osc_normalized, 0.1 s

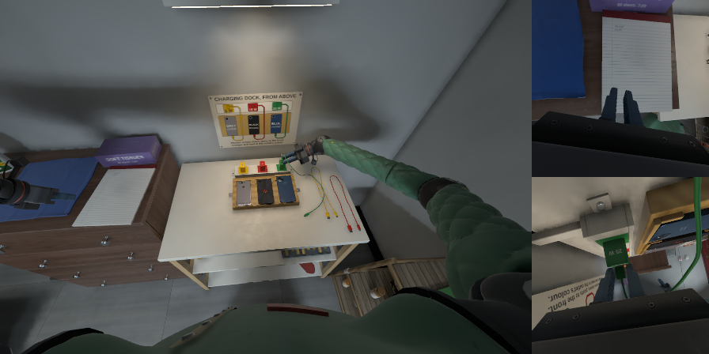R 839 -180 887, 1 89 -46, -100 2 0, 22. L 568 620 1067, 46 -13 -88, -26 -96 1, 13. Base. Head -6 50. Camera 138 -5 1611, 63 -7 -77, -10 -99 0

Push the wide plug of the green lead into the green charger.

[0.002, 0.006, 0.030, 0.000, 0.000, 0.000, 0.60, 0.000, 0.000, 0.000, 0.000, 0.000, 0.000, 0.77, 0.000, 0.000, 0.000, 0.000, 0.000]
